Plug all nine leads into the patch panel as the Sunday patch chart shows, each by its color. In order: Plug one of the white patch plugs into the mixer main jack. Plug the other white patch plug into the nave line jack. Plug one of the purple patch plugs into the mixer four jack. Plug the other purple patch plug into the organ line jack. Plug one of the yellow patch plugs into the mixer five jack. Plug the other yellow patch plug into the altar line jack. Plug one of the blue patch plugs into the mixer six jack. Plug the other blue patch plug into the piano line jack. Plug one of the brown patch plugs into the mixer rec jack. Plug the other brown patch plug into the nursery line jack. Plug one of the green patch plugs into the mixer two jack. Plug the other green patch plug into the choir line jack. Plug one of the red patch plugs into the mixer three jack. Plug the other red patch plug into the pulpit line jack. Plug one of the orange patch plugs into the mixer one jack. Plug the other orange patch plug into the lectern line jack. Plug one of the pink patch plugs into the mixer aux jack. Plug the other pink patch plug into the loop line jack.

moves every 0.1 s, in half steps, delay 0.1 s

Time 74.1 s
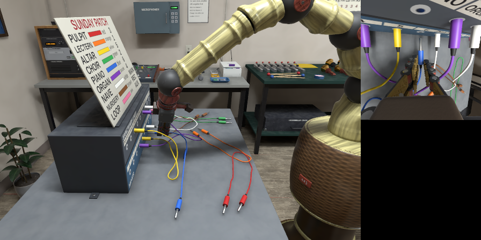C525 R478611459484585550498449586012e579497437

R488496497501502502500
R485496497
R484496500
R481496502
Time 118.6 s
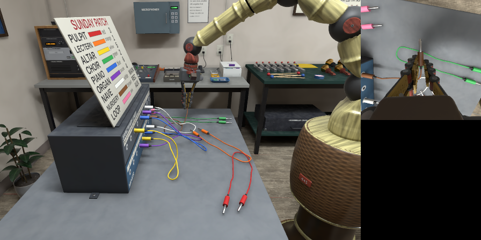C525 R504603518491600503594507532012e595485478

R479440448502430496500
R480446445502428496500
R480448442500428497500
R477456439500430497500
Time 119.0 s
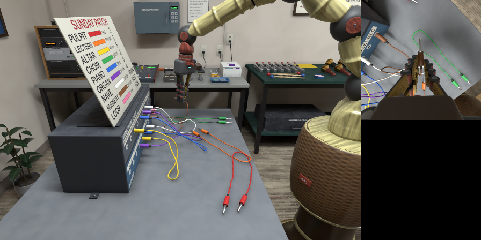C525 R499591506493600501566504575012e595482472

R475462436503430498500
R471470431503428498500
R467478432503432500500
R454490445503446500500
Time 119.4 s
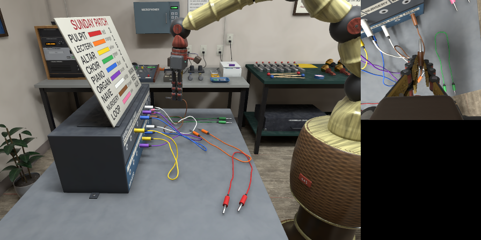C525 R492586492495600500520501598012e592482466

R439500461501462502500
R438510483500480500500
R451514495
R473504501
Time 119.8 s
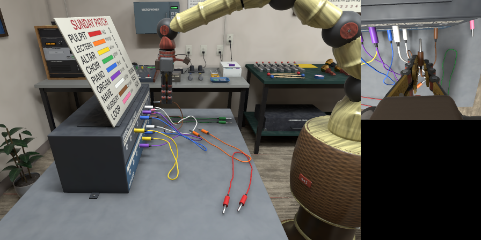C525 R480588487496600500503500600012e582490465

R496496498500500503500
hold
hold
hold
